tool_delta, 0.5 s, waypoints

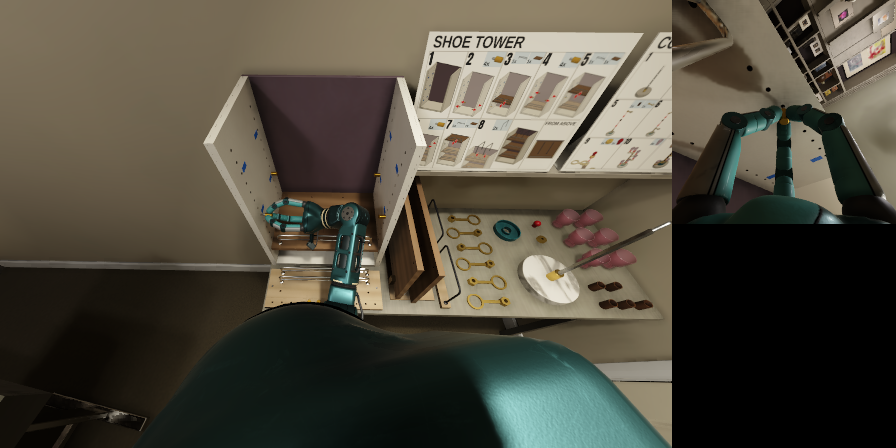R -187 524 386, -99 -10 2, 8 -90 -42, 6, tips 0 -12 152, 10 6 153, -10 6 152. Base. Head -23 56. Camera 771, 0 83 56, 100 0 0

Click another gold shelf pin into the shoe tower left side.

R501499511500500500494t500512494i483488488m514492491 B500500500
